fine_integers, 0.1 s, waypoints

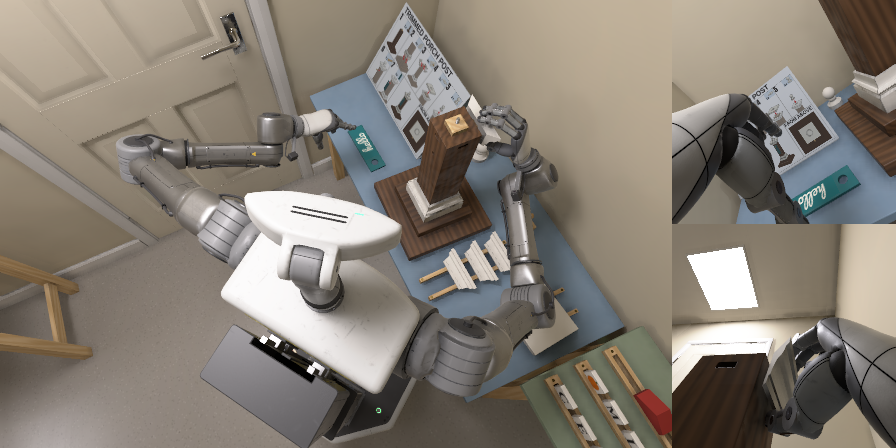R 607 -71 1093, -11 99 13, 12 -12 99, 51, tips 13 17 134, 26 83 135, 7 85 136, -11 83 132. L 540 303 859, 31 -21 -93, -76 53 -37, 71, tips 9 10 133, 17 -108 136, 7 -47 80, -11 -44 71. Base. Camera -39 -141 1997, 27 25 -93, 51 -86 -8
60714,-7133,109297,108,-19709,-22333,5125,1306,1683,13379,2566,8332,13528,671,8523,13566,-1068,8262,13173,54038,30268,85906,-13502,25914,-5016,7134,874,1014,13300,1669,-10769,13564,694,-4711,7988,-1079,-4367,7113,0,0,0

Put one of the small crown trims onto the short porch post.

60734,-7123,109297,102,-19698,-22329,5702,1251,1361,13381,2465,8599,13529,668,8649,13562,-1065,8565,13170,54030,30216,85920,-13468,25908,-4992,7173,849,1017,13317,1659,-11228,13392,696,-4747,7947,-1080,-4314,6988,-4,0,1
